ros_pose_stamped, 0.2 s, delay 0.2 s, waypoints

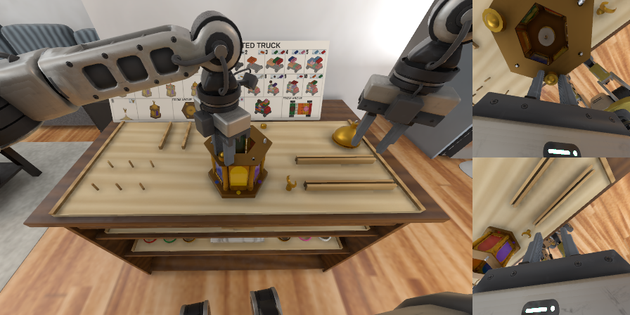R 343 -327 194, 1 0 -100, -62 -78 -1, 36. L 388 -28 162, 0 0 -100, -88 -47 0, 29. Base. Head -9 46. Camera 120 -13 428, 69 -11 -72, -16 -99 0
right_pose: {position: {x: 0.3429, y: -0.3271, z: 0.1937}, orientation: {x: -0.944, y: 0.330, z: -0.003, w: 0.003}}
right_gripper: {position: 0.0357}
left_pose: {position: {x: 0.3879, y: -0.0279, z: 0.1622}, orientation: {x: 0.856, y: -0.516, z: 0.001, w: 0.000}}
left_gripper: {position: 0.0291}
base: {forward: 0.0000, left: 0.0000, turn_left: 0.000}
head: {pan: -0.158, tilt: 0.800}

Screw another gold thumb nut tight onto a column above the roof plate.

right_pose: {position: {x: 0.3429, y: -0.3271, z: 0.1937}, orientation: {x: -0.942, y: 0.337, z: -0.002, w: 0.001}}
left_pose: {position: {x: 0.3884, y: -0.0283, z: 0.1631}, orientation: {x: 0.986, y: -0.167, z: 0.001, w: 0.000}}
left_gripper: {position: 0.0341}
head: {pan: -0.151, tilt: 0.800}
